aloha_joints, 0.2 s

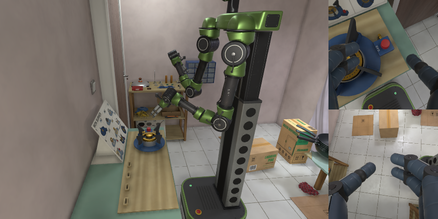R joints 52 9 135 -51 -105 159, 152 -577 382, -65 -13 -75, -19 98 0, 22, tips 0 -20 145, 12 19 146, -12 19 147. L joints -33 -2 116 40 -78 82, 455 -105 207, 52 -32 -79, -52 -86 0, 69, tips 0 44 145, 12 -43 146, -12 -43 147. Torso joints 717. Base. Camera 524 1149 784, -9 -91 -40, -99 10 0
[-0.582, -0.042, 2.022, 0.695, -1.357, 1.437, 0.55, 0.000, 0.044, 0.145, 0.012, -0.043, 0.146, -0.012, -0.043, 0.147, 0.903, 0.157, 2.357, -0.885, -1.837, 2.781, 0.17, 0.000, -0.020, 0.145, 0.012, 0.019, 0.146, -0.012, 0.019, 0.147, 0.717, 0.000, 0.000, 0.000]

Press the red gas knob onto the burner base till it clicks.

[-0.584, -0.043, 2.024, 0.694, -1.356, 1.437, 0.55, 0.000, 0.044, 0.145, 0.012, -0.043, 0.146, -0.012, -0.043, 0.147, 0.903, 0.157, 2.357, -0.885, -1.837, 2.782, 0.18, 0.000, -0.020, 0.145, 0.012, 0.019, 0.147, -0.012, 0.019, 0.147, 0.717, 0.000, 0.000, 0.000]
